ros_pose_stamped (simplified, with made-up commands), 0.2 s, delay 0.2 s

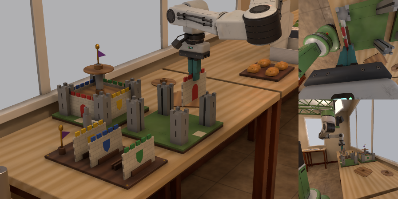R 479 197 231, -1 0 -100, 100 -1 -1, 5. Base. Camera -371 1609 771, 56 -75 -35, -81 -59 -2
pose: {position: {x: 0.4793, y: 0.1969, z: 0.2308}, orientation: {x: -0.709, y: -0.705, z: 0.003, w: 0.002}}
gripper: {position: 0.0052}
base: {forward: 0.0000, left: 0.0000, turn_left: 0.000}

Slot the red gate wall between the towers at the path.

pose: {position: {x: 0.4793, y: 0.1970, z: 0.2209}, orientation: {x: -0.709, y: -0.705, z: 0.003, w: 0.002}}
gripper: {position: 0.0001}
